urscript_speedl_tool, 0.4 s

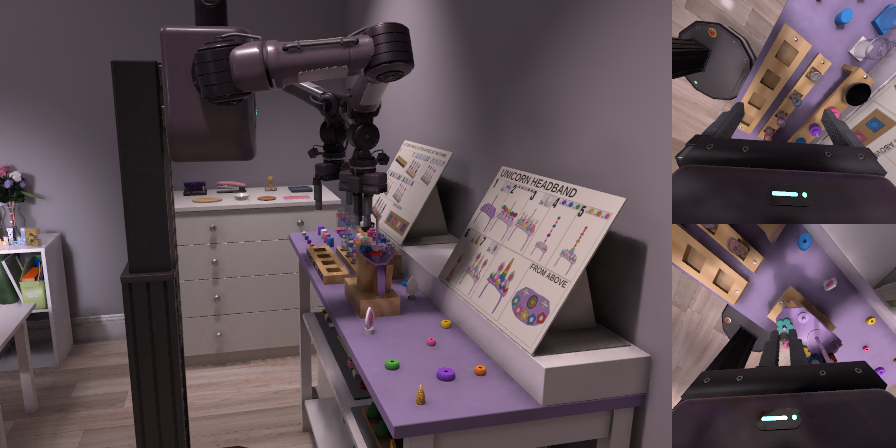R 64 317 1382, 0 100 0, 83 0 -55, 13. L -7 331 1675, 0 100 -1, 75 1 66, 110. Base. Camera 514, 0 23 97, 100 1 0

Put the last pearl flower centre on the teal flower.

speedl(in_tool([0.002, 0.002, 0.049, 0.00, 0.00, 0.00]), a=5) # right
rq_move(254) # right
speedl(in_tool([0.000, -0.001, -0.001, 0.00, 0.00, 0.00]), a=5) # left
rq_move(0) # left
set_base([0.000, 0.000, 0.000])
